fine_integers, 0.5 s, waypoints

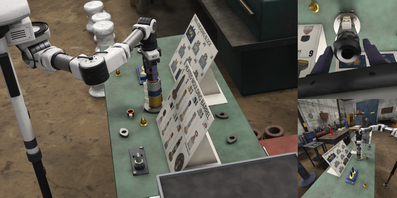R 680 -100 179, 0 1 -100, 3 100 1, 64. Base. Camera 128 -1751 1166, 25 80 -54, 93 -36 -10
67998,-10020,17864,455,31369,129,6388,0,0,0

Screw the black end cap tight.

68011,-10044,17866,500,31356,4,1995,0,-1,0
